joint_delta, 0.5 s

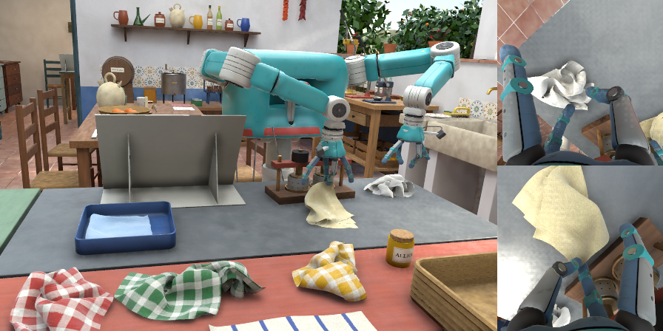R joints 93 25 -94 88 -85 69 85, 431 -22 88, -1 0 -100, -100 8 1, 0, tips 0 -6 125, 75 0 122, 0 4 127, -75 0 122. L joints 90 72 -101 119 -86 65 68, 386 289 117, -3 0 -100, 99 11 -3, 27, tips 0 20 123, 95 0 110, 0 -20 123, -96 0 109. Torso joints 474. Base. Camera 1489 -644 452, -91 32 -26, 32 95 4

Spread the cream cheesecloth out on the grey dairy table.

R509522507510513510518501t500533471i501500500m500451451r500500500 L500500500500500500500501t500501500i502500498m500500500r500500500
